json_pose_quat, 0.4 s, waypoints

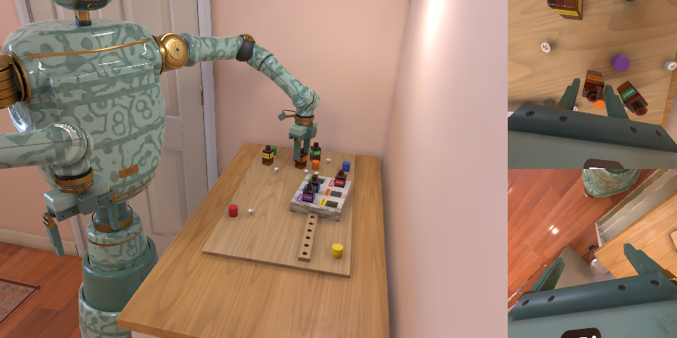R 345 -223 1028, 0 0 -100, 0 100 0, 110. L 313 598 925, -1 -1 -100, -2 100 -1, 45. Base. Camera 1047 -494 1526, -59 67 -45, 75 66 0
{"right": {"position": [0.345, -0.223, 1.028], "rotation": [0.000, 0.000, -1.000, 0.000], "gripper": 0.110}, "left": {"position": [0.313, 0.598, 0.925], "rotation": [0.004, 0.010, -1.000, 0.003], "gripper": 0.045}, "base": [0.000, 0.000, 0.000]}

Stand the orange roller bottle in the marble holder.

{"right": {"position": [0.345, -0.224, 1.028]}, "left": {"position": [0.314, 0.598, 0.917], "rotation": [0.003, 0.010, -1.000, 0.001]}}
